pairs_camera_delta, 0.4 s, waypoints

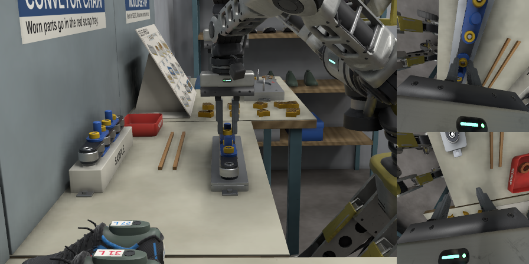R 71 -142 1265, 2 97 24, -100 1 4, 60. L 62 -8 1061, 2 97 24, -100 1 5, 19. Base. Camera 326, -3 -97 -25

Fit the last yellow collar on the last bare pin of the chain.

R: position x=-1 y=+1 z=+0 rotation rx=+0.0 ry=+0.0 rz=-0.1 | L: position x=+1 y=+21 z=+5 rotation rx=+0.1 ry=+0.1 rz=-0.3 grip=-19 | base forward=+0 left=+0 turn_left=+0.0
